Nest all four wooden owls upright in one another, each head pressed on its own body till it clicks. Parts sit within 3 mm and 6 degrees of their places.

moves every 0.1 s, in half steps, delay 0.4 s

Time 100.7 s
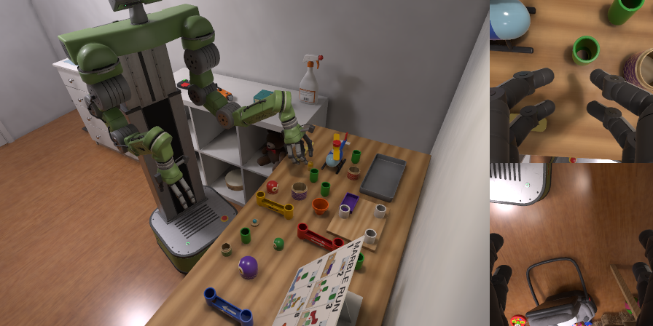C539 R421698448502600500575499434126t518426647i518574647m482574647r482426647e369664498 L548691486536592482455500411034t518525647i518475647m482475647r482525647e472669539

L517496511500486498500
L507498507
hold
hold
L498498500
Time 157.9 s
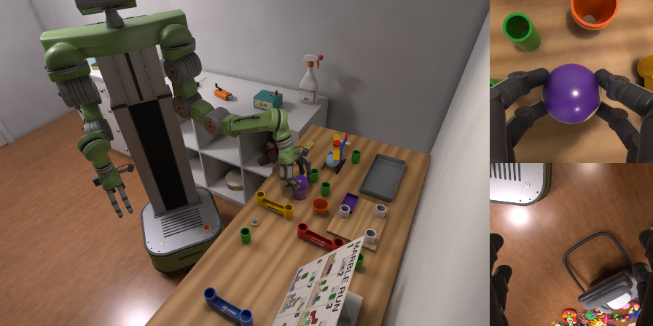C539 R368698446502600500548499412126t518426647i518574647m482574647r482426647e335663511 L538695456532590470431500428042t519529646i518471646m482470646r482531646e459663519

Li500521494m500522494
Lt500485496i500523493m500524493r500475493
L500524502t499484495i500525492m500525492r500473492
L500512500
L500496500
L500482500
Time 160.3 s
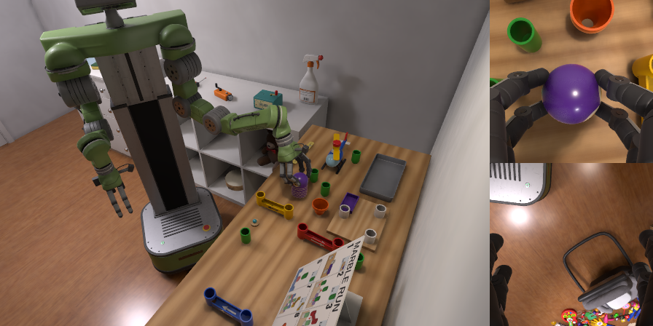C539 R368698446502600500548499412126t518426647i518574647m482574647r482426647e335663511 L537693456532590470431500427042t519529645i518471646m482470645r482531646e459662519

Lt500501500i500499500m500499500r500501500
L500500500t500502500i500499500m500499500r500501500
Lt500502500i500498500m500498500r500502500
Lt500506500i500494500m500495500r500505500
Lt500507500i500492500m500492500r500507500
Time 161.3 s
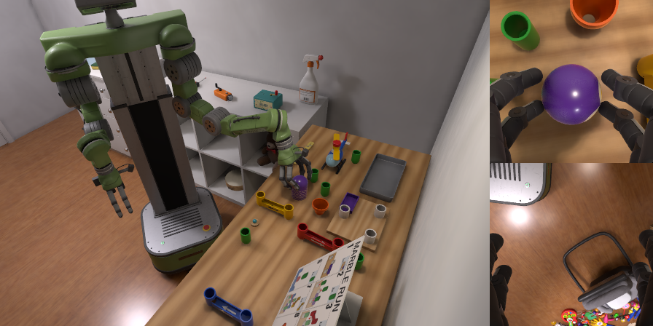C539 R368698446502600500548499412126t518426647i518574647m482574647r482426647e335663511 L538696455532590470431500427061t519538646i518462646m482461646r482539646e459663519

L495442503
L491424507t499503500i500497500m500498500r500503500
L484418516t499508500i500492500m500493500r500507500
L474428524
L474446524
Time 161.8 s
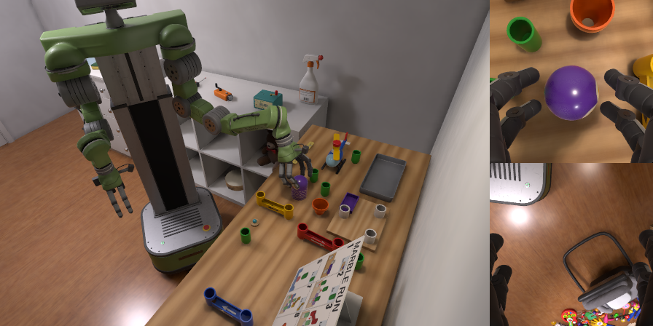C539 R368698446502600500548499412126t518426647i518574647m482574647r482426647e335663511 L537690456532590470431500427062t519539647i518461647m482460647r482539646e460661518

L481464517
L490482511
L495494503
hold
hold
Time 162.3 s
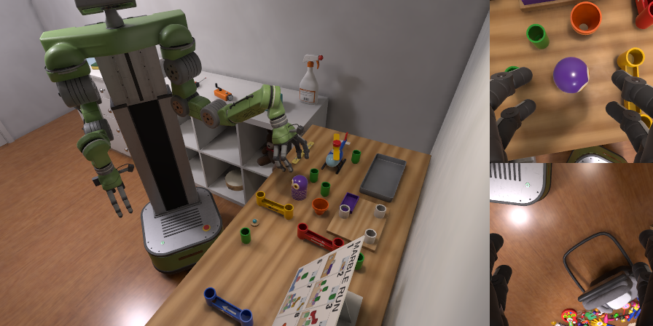C539 R368698446502600500548499412126t518426647i518574647m482574647r482426647e335663511 L532673460532590470431500427077t518547647i518454647m482454647r482546646e458654520

hold
hold
hold
hold
hold
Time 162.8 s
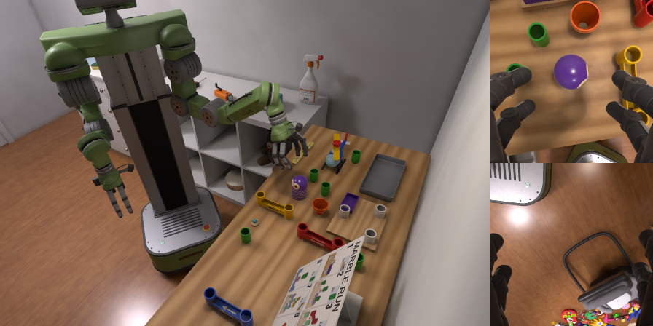C539 R368698446502600500548499412126t518426647i518574647m482574647r482426647e335663511 L532673461532590470431500427077t518547647i518454647m482454647r482546646e458654520

hold
hold
hold
hold
hold
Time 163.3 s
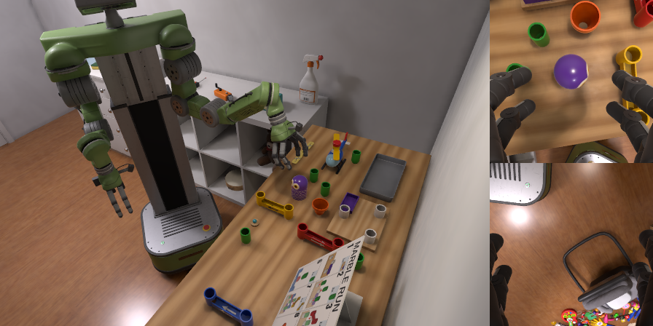C539 R368698446502600500548499412126t518426647i518574647m482574647r482426647e335663511 L532673461532590470431500427077t518547647i518454647m482454647r482546646e458654520

done
